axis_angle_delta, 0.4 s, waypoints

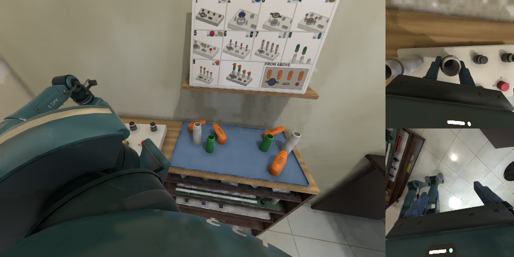R 282 -362 257, 0 0 -100, 0 -100 0, 110. L 118 757 136, 34 21 -92, 52 -86 0, 41. Base. Head 49 41. Camera 84 63 529, 49 57 -66, 76 -65 0

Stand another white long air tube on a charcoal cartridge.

right position: 0.0 0.0 0.0
left position: 0.0 0.0 0.0; gripper: 5.4
head: -0.1 0.0
